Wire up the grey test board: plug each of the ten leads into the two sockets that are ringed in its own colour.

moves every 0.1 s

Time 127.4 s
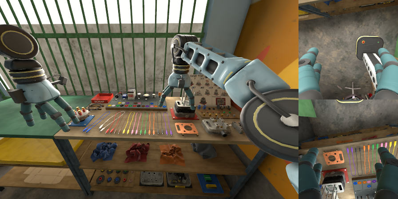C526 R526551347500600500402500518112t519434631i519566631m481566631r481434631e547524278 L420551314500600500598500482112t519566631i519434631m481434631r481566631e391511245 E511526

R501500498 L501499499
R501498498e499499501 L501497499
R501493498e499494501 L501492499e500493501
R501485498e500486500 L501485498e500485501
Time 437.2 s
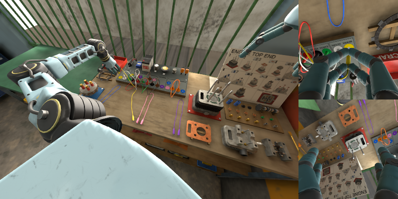C554 R586541318500600500426500567112t519434631i519566631m481566631r481434631e568514248 L436620400517595525415501553000t519507631i519495631m481491631r481508632e402558314 E543554

L500522501499500498500e505492508
L501514500499500498500e505492508
L501509498497500500500e506491509
L501506497494500503500e510490514
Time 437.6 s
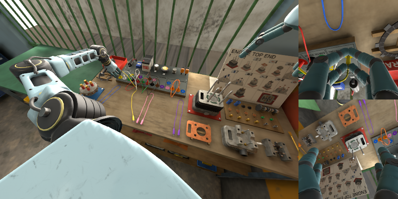C554 R586541318500600500426500567112t519434631i519566631m481566631r481434631e568514248 L437627400519595524415504553000t519507631i519495631m481491631r481508632e403556316 E543554

L499504498489500507500
L497502501485500509500
L499500503483501511500
L502500503482501511500
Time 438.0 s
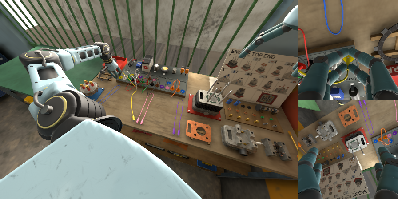C554 R586541318500600500426500567112t519434631i519566631m481566631r481434631e568514249 L436627401511599510415504553000t519507631i519495631m481491631r481508631e409552324 E543554

L503500502487501508500
L502501500
hold
Lr500492497
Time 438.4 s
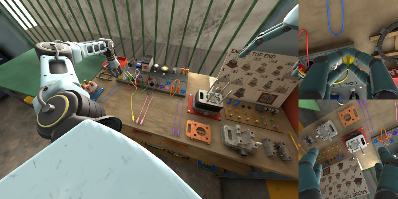C554 R585542318500600500426500567112t519434631i519566631m481566631r481434631e567514249 L436627401505600500415504553000t519507631i519495631m481491631r481508631e416550330 E543554

L499502497499500501500
hold
L500502498498500502500i500509496m500510496r500491496
L500503499494500504500t500494498m500511496r500490496
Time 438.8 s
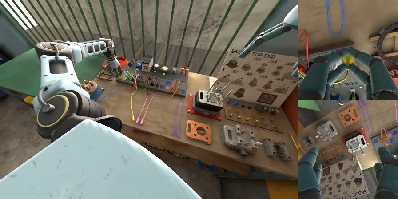C554 R585541318500600500426500567112t519434631i519566631m481566631r481434631e567514249 L437627401504600499415504553000t519507631i519495631m481491631r481508631e417550330 E543554

L500504500490500507500i500510496r500489496
L500506500488501508500
L500507500488501508500t500494497i500510495
L500508500m500512495
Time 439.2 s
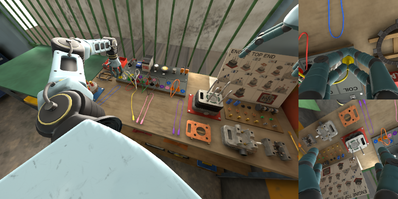C554 R585541318500600500426500567112t519434631i519566631m481566631r481434631e567514249 L436627402498599490415504553000t519507631i519495631m481491631r481508631e426549336 E543554

L500508499495500503500t500495498i500508496m500510496r500491497
hold
hold
hold
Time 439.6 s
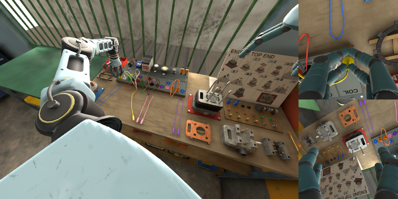C554 R585541318500600500426500567112t519434631i519566631m481566631r481434631e567514250 L436627403496599485415504553000t519507631i519495631m481490631r481507631e430550339 E543554

hold
Lr500492497
hold
L500504498e500504499
L501496498e496502497
L501492498e495501496
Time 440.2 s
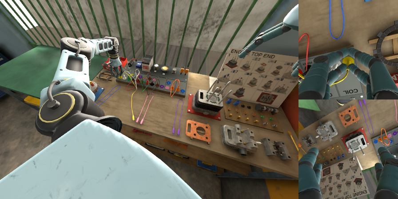C554 R585541318500600500426500567112t519434631i519566631m481566631r481434631e567514250 L436627402495599485415504553000t519507631i519495631m481490631r481508631e429550338 E543554

L501492498i500509496m500511497r500490497
Lt500494497i500510495m500512495r500489495
Lm500512495r500489495
hold
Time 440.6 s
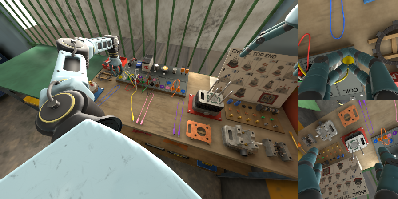C554 R586541318500600500426500567112t519434631i519566631m481566631r481434631e567514248 L437625401495599484415504553000t519506631i519495631m481492631r481508631e428550336 E543554

hold
hold
hold
hold
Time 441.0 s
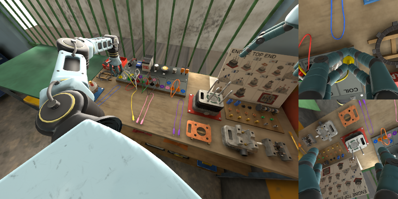C554 R586541318500600500426500567112t519434631i519566631m481566631r481434631e567514249 L437625401495598483415504553000t519507631i519495631m481493631r481507631e428550336 E543554

hold
Lt500496498i500507497m500507497r500493497
L501498498t500501500i500499499m500500499r500500499
Lt500505500i500493500m500495500r500505500
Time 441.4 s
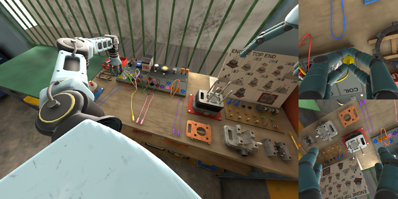C554 R586541318500600500426500567112t519434631i519566631m481566631r481434631e567514249 L437625401495598484415504553000t519507631i519494631m481493631r481507631e428550336 E543554

Lt500506500i500493500m500494500r500506500
Lr500505500
hold
L500497498m500499500r500501500
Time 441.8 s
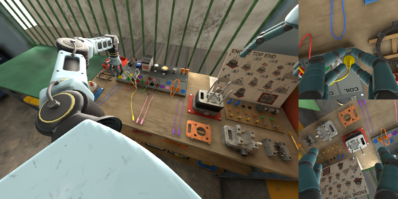C554 R585541318500600500426500567112t519434631i519566631m481566631r481434631e567514248 L437625401495599484415504553009t519513631i519488631m481487631r481513631e428550336 E543554

L500495498i500499500
L500489498
L500483497
L505472487498497503500
